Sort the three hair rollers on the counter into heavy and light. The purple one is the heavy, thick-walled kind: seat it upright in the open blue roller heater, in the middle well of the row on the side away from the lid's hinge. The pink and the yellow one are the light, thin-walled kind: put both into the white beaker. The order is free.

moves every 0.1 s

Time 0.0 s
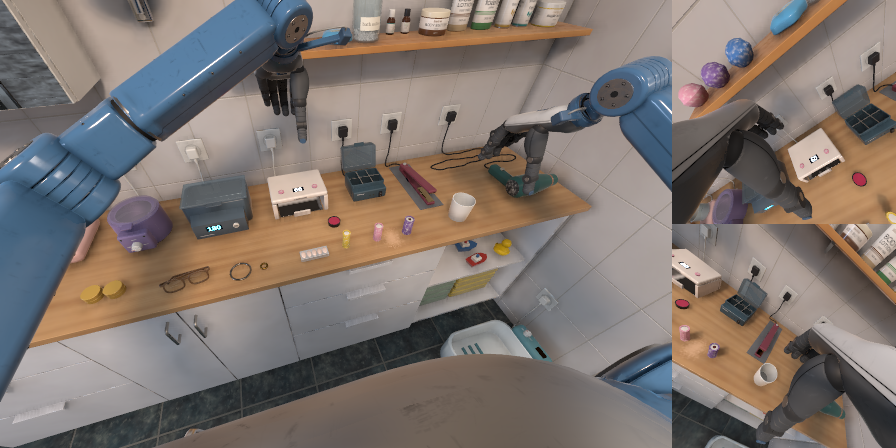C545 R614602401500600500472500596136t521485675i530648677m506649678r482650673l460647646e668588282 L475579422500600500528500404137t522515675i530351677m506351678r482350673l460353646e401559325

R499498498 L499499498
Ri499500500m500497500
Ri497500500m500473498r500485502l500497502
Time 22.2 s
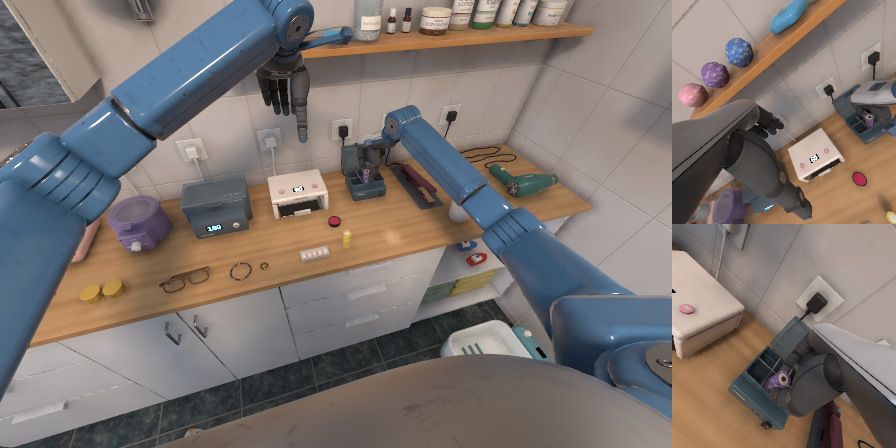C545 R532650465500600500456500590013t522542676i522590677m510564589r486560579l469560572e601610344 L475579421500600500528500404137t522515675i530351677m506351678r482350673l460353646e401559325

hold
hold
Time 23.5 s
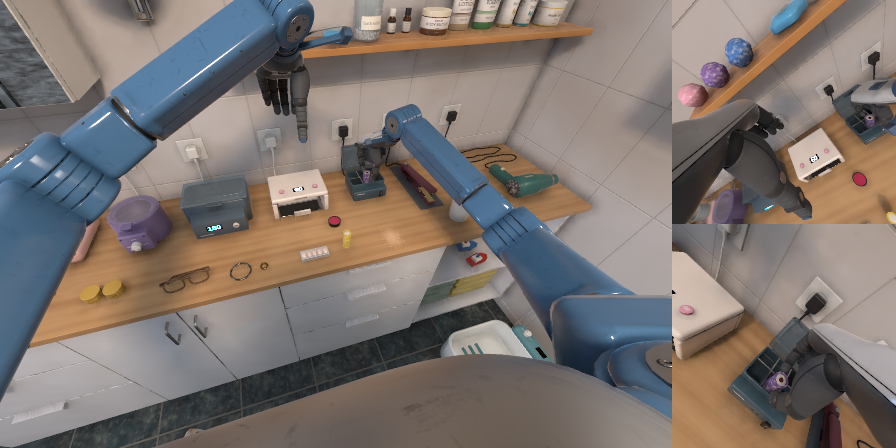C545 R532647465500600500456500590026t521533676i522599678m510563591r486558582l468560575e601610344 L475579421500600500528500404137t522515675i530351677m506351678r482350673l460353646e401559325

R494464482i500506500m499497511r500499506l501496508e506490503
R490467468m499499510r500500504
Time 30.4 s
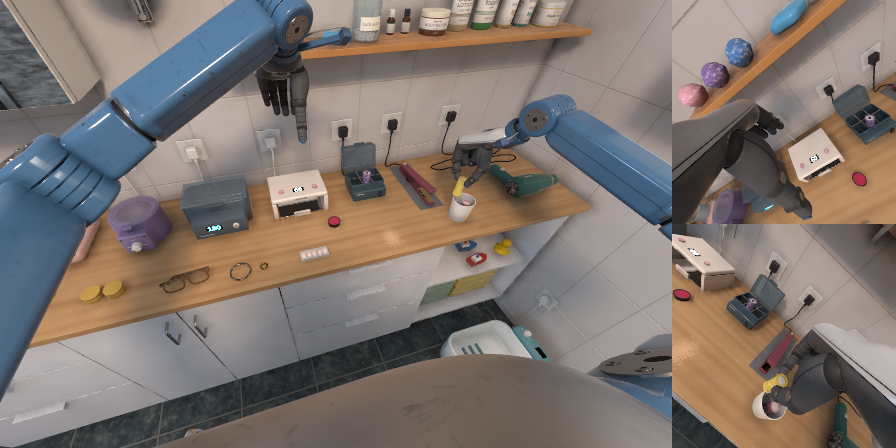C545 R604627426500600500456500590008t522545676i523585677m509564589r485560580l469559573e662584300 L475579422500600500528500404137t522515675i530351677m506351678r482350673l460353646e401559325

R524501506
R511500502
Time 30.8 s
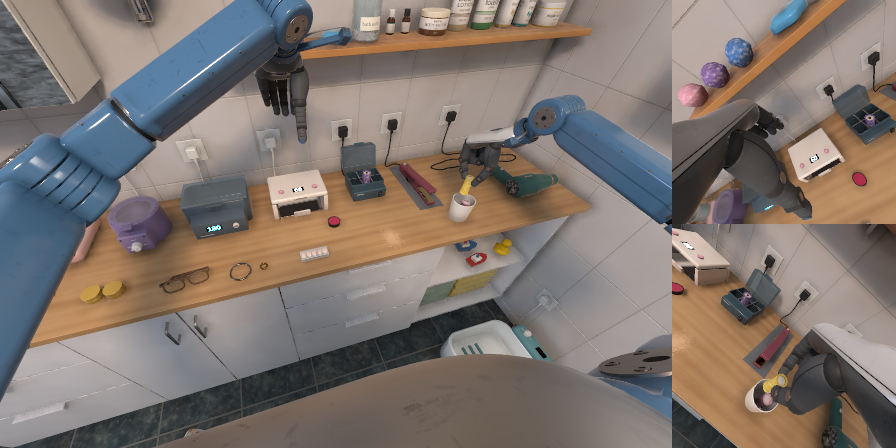C545 R609627427500600500456500590008t522545676i523585677m509564589r485560580l469559573e662583299 L475579422500600500528500404137t522515675i530351677m506351678r482350673l460353646e400559325

R499498498
R500499499
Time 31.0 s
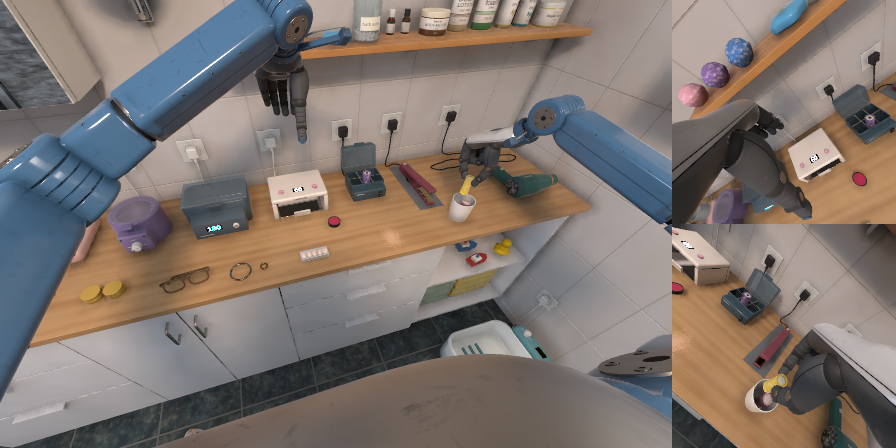C545 R609627427501600500456500590008t522545676i523585677m509564589r485560580l469559573e662583299 L475579422500600500528500404137t522515675i530351677m506351678r482350673l460353646e401559325

R500504500500500500500
R499510501
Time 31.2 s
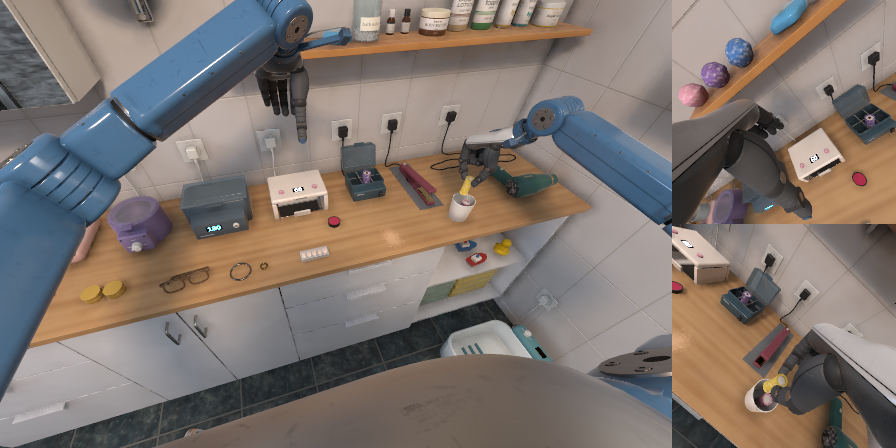C545 R609629428501600500456500590008t522545676i523585677m509564589r485560580l469559573e662584300 L475579422500600500528500404137t522515675i530351677m506351678r482350673l460353646e401559325

R498517502
R499521503
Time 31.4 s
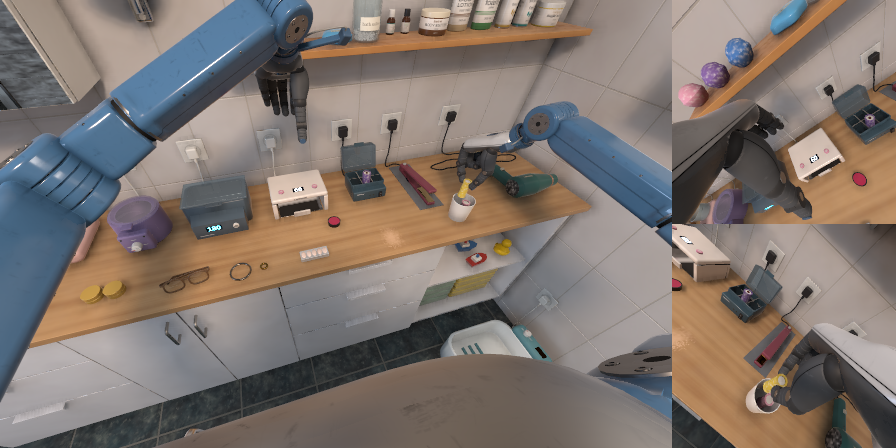C545 R608633429500600500456500590008t522545676i523585677m509564589r485560580l469559573e661586300 L475579422500600500528500404137t522515675i530351677m506351678r482350673l460353646e401559325

R499523501
R499523499
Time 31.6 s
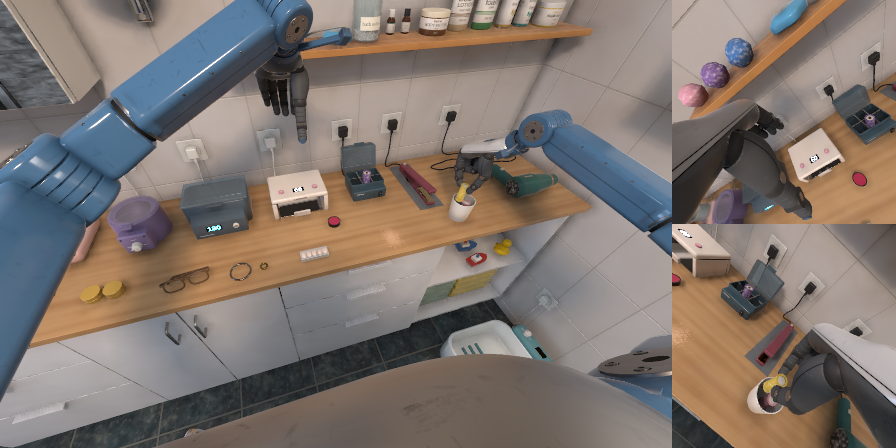C545 R608638429500600500456501590008t522545676i523585677m509564589r485560580l469559573e660588300 L475579422500600500528500404137t522515675i530351677m506351678r482350673l460353646e401559325

R499521498
R500518498
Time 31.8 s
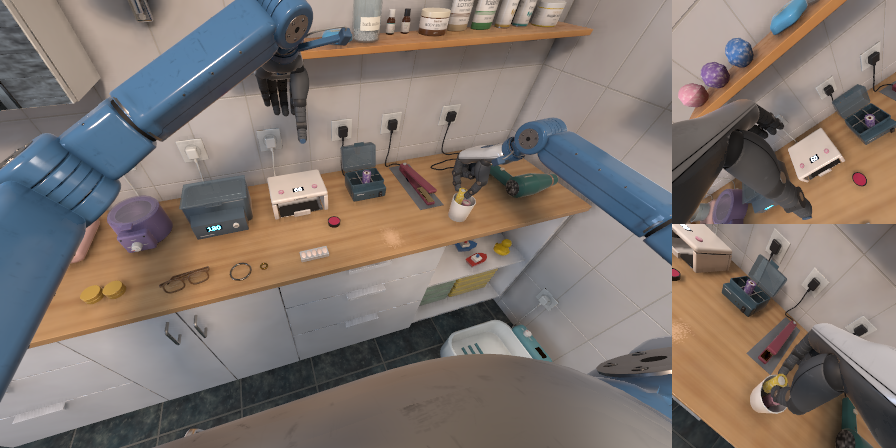C545 R608642429501600500456500590008t522545676i523585677m509564589r485560580l469559573e660590300 L475579422500600500528500404137t522515675i530351677m506351678r482350673l460353646e401559325

R501512498
R501508498
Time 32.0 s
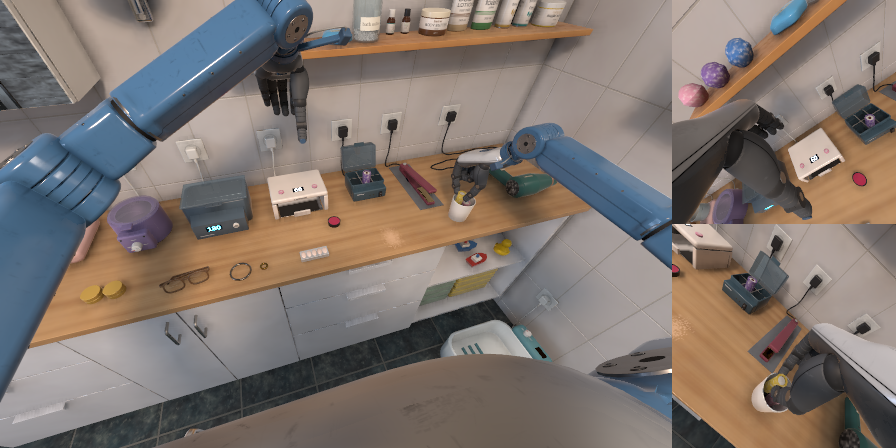C545 R609645429501600500456500590008t522545676i523585677m509564589r485560580l469559573e660591299 L475579422500600500528500404137t522515675i530351677m506351678r482350673l460353646e401559325

R500503498
hold
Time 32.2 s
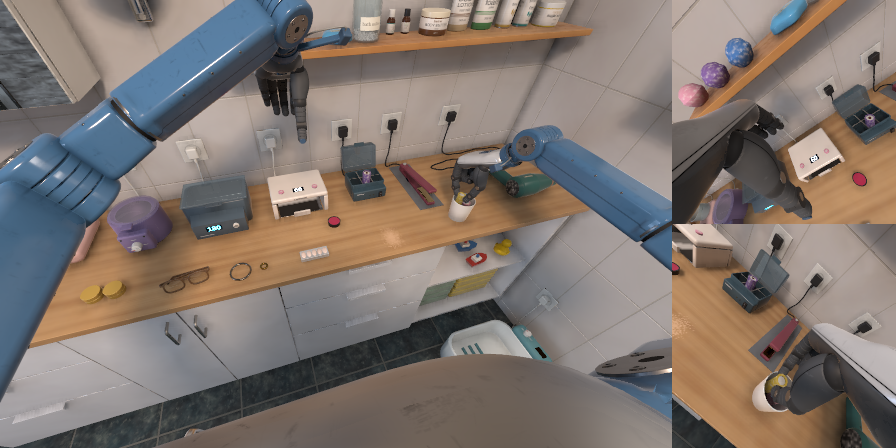C545 R609646429501600500456500590008t522545676i523585677m509564589r485560580l469559573e660591299 L475579422500600500528500404137t522515675i530351677m506351678r482350673l460353646e400559325

hold
R500499498500500500500t501509497i500493498r500501499
Rt500503499i500498499
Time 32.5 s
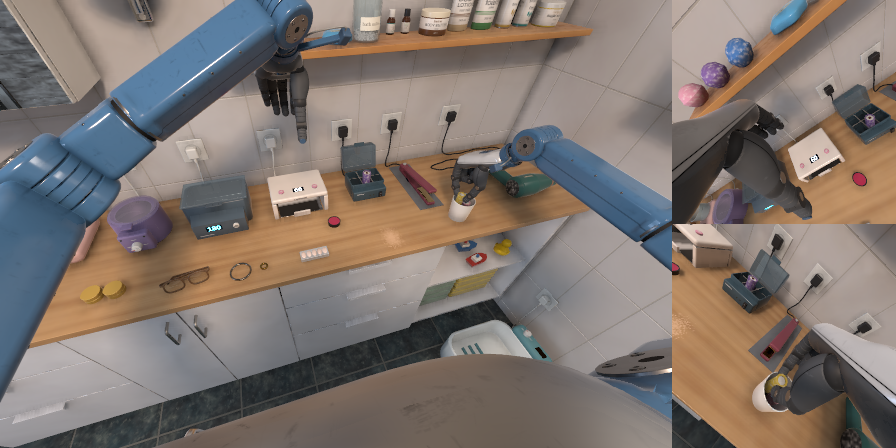C545 R609646429501600500456500590008t522545676i522586677m509564589r485560580l469559573e660591299 L475579422500600500528500404137t522515675i530351677m506351678r482350673l460353646e401559325

R499500499t500499500i501500500r500499500
R499500499i501500500r500499500
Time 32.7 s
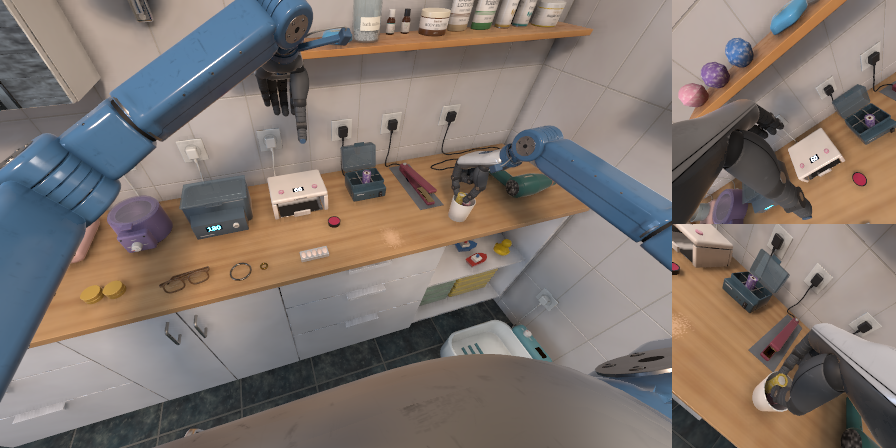C545 R609646429500600500456500590010t522544676i523587678m509564589r486560580l469559573e660592299 L475579422500600500528500404137t522515675i530351677m506351678r482350673l460353646e401559325

Rt500499500
R500498498t500499500i499501500
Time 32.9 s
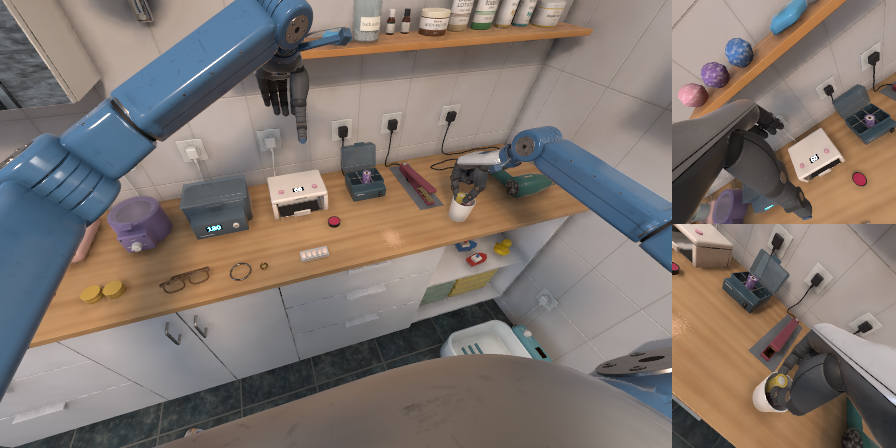C545 R609646429500600500456500590011t522543676i523587678m509564589r486560580l469559573e660592299 L475579422500600500528500404137t522515675i530351677m506351678r482350673l460353646e401559325

R500490498t500497500i499503500
R500479497t500493500i499509500m500498504r500499502l501498503
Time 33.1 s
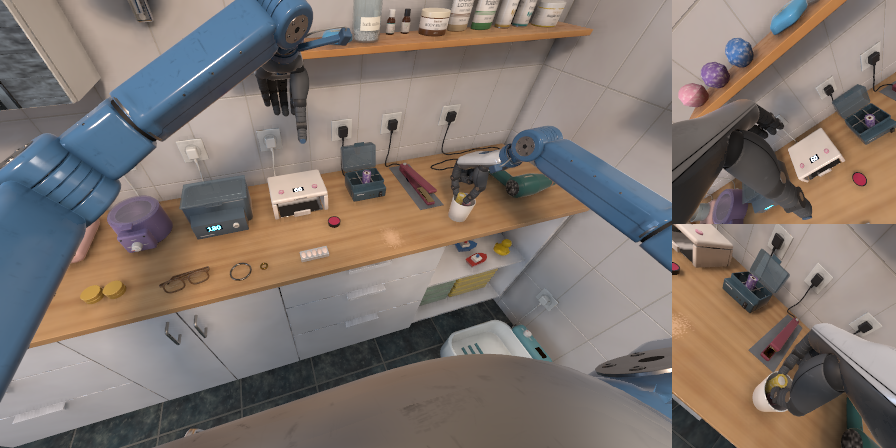C545 R609646429500600500456500590012t522542676i522588678m509564589r486560580l469559573e660591299 L475579422500600500528500404137t522515675i530351677m506351678r482350673l460353646e401559325

R500464493t499490500i499511500m500499506r500499506l501497504
R501458486t499489500i499512500m500497508r500499505l501497508
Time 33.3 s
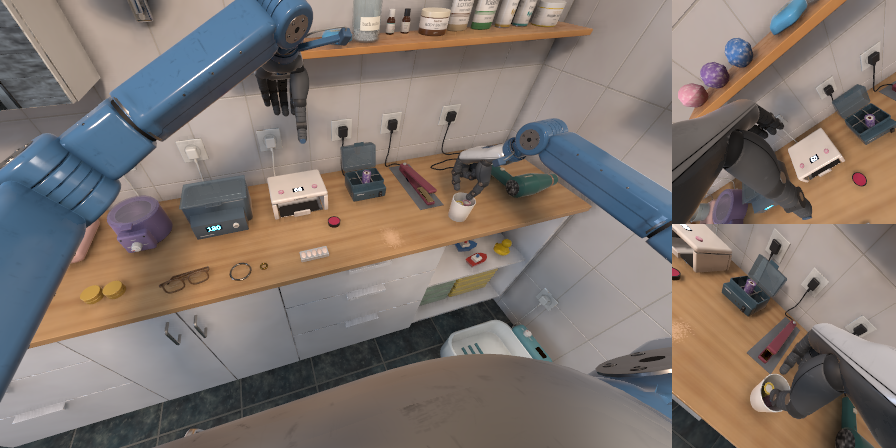C545 R609639428500600500456500590021t522536676i522595678m509562592r486559583l469557575e661588299 L475579422500600500528500404137t522515675i530351677m506351678r482350673l460353646e400559325

R502462481t500489500i500511500m500499510r500499509l500499505
R503473478t500493500i500508500m499500509
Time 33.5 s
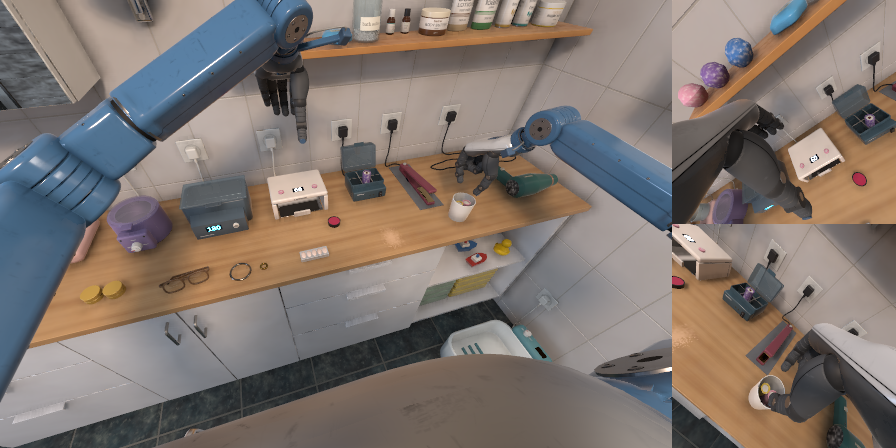C545 R609631425501600501456500590031t521529676i521603678m509560598r486558587l469556580e664582297 L475579422500600500528500404137t522515675i530351677m506351678r482350673l460353646e401559325

R504480478m499501507r500499506l501500502
R504482479r500500503l501499504e512462488
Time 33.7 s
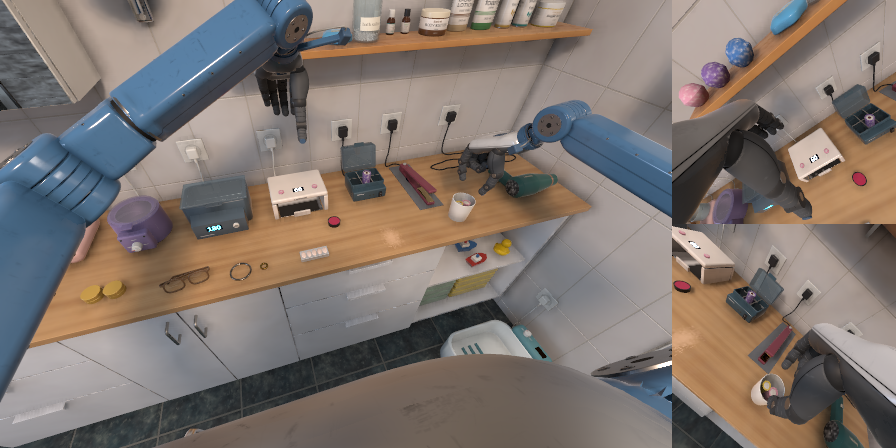C545 R609627421501600501456500590036t521526676i521607678m509561604r486557592l469556581e667575293 L475579422500600500528500404137t522515675i530351677m506351678r482350673l460353646e401559325

R504487482r500500502e509467490
R503491485e505482493
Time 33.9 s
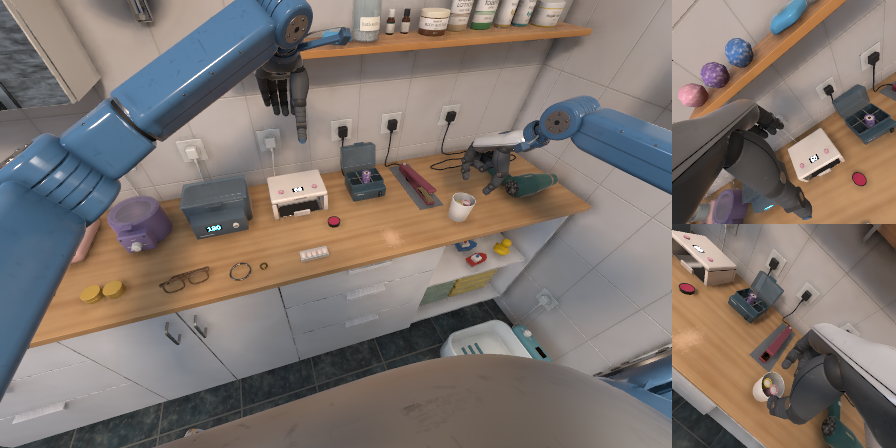C545 R610624418501600501456500590037t521526676i521607678m508561605r486557593l470555584e670565291 L475579422500600500528500404137t522515675i530351677m506351678r482350673l460353646e401559325

R501494487e502499495
R500494488e501509495
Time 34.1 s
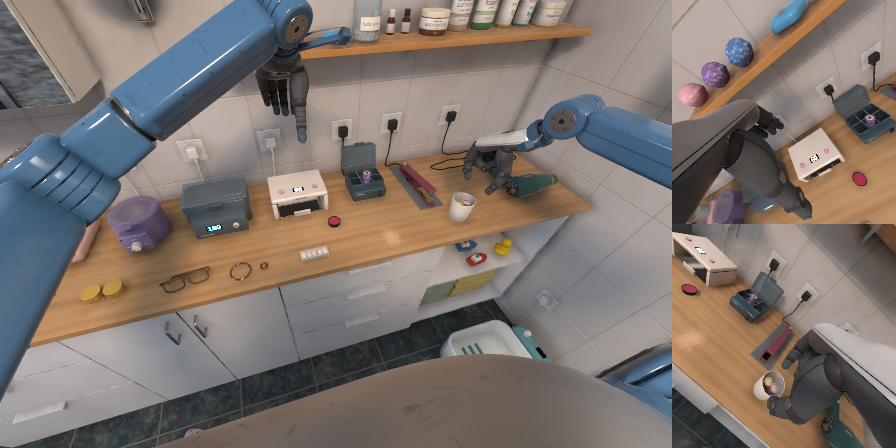C545 R610623417501600500456500590037t521526676i521607678m508561605r486557594l470555584e670565289 L475579422500600500528500404137t522515675i530351677m506351678r482350673l460353646e401559326

R499493488
R500494487
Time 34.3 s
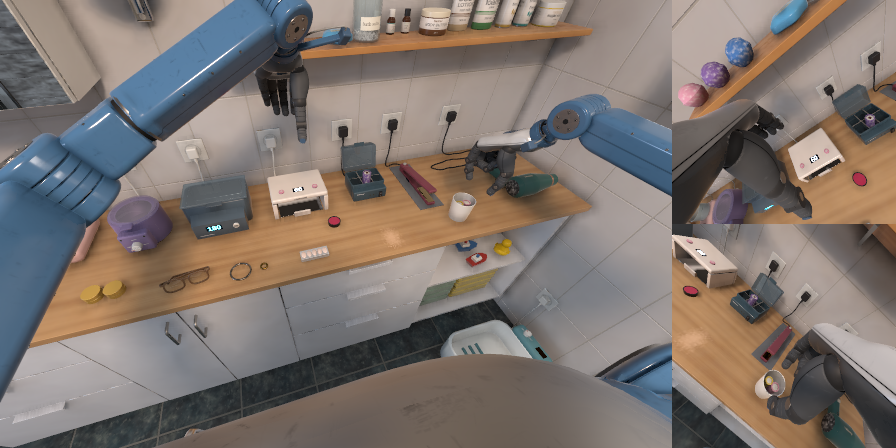C545 R610622415500600500456500590037t521526676i521607678m508561605r486557594l470555584e670571288 L475579422500600500528500404137t522515675i530351677m506351678r482350673l460353646e401559325

R500493488
R499494489
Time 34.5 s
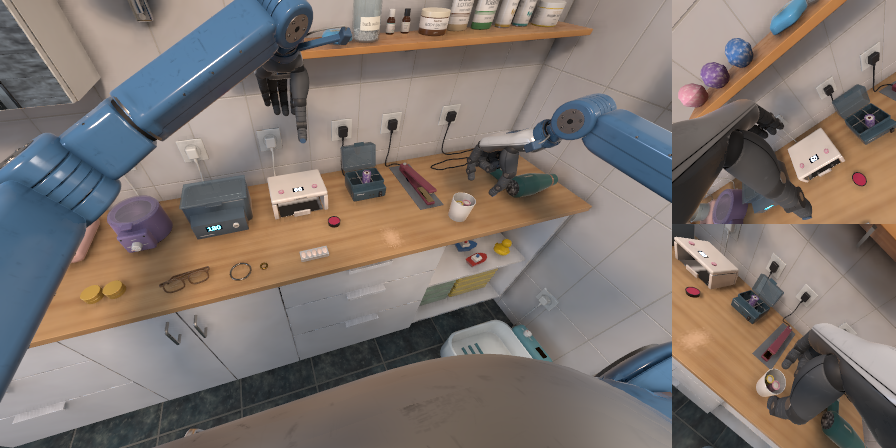C545 R610621413500600501456500590037t521526676i521607678m508561605r486557594l470555584e670575286 L475579422500600500528500404137t522515675i530351677m506351678r482350673l460353646e401559325

R499493489
R499492486
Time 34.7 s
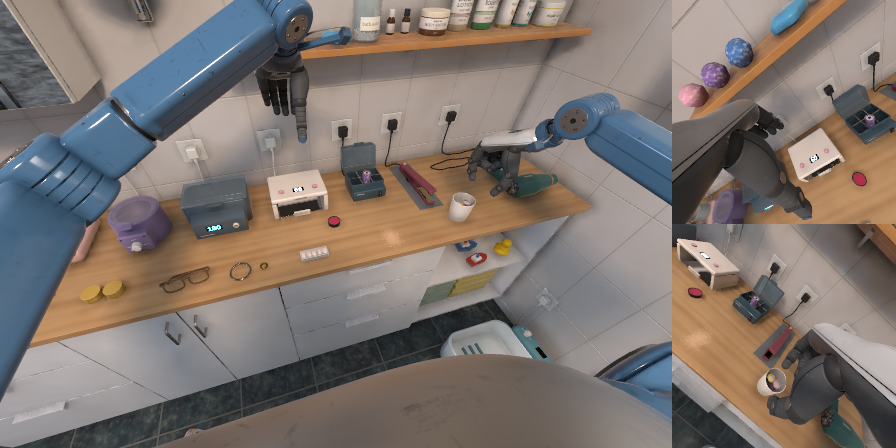C545 R610620411500600500456500590037t521526676i521607678m508561605r486557594l470555584e670577285 L475579422500600500528500404137t522515675i530351677m506351678r482350673l460353646e401559325

R500491484
R500493488
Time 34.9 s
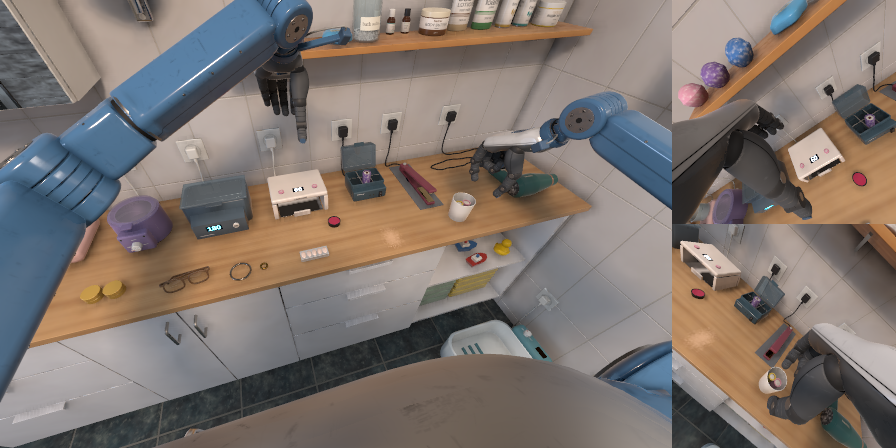C545 R611619408500600501456499590037t521526676i521607678m508561605r486557594l470555584e669581283 L475579422500600500528500404137t522515675i530351677m506351678r482350673l460353646e401559325

hold
hold
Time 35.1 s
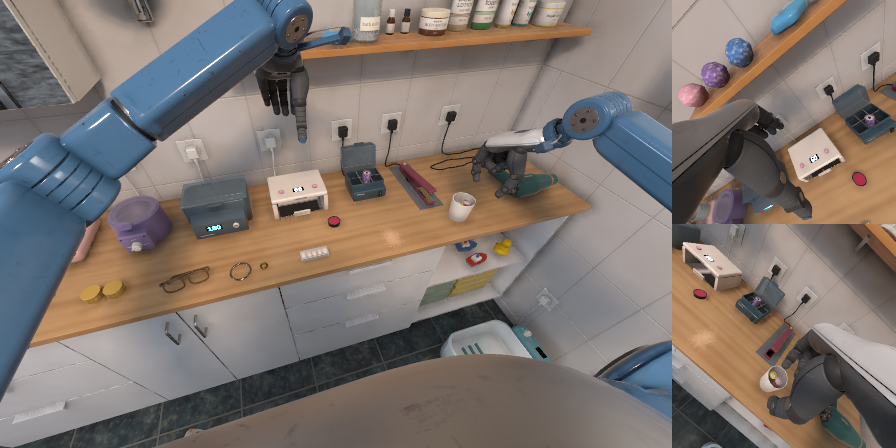C545 R611618407500600501456500590037t521526676i521607678m508561605r486557594l470555584e669583282 L475579422500600500528500404137t522515675i530351677m506351678r482350673l460353646e400559326

hold
R499498498
